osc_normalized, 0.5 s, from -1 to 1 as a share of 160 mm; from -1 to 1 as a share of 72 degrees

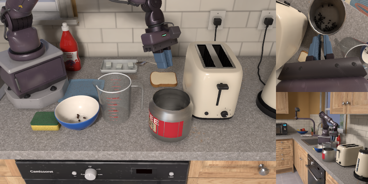R 464 243 218, 39 -5 -92, -13 -99 0, 12. Camera 901 -284 603, -59 56 -59, 69 72 -1

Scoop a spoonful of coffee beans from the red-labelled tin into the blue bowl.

[0.175, -0.073, 0.142, -0.012, -0.072, -0.039, 1.00]
